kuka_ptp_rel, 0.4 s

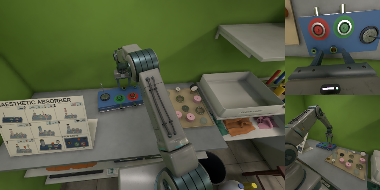R joints -15 52 -1 68 2 60 8, 685 166 102, 0 1 -100, -9 100 1, 61. Torso joints 592. Base. Camera 3 139 723, 67 -10 -73, -15 -99 0

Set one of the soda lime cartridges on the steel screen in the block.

PTP_REL {A1 6.45, A2 -13.84, A3 2.02, A4 22.49, A5 -1.07, A6 -14.66, A7 -11.84}
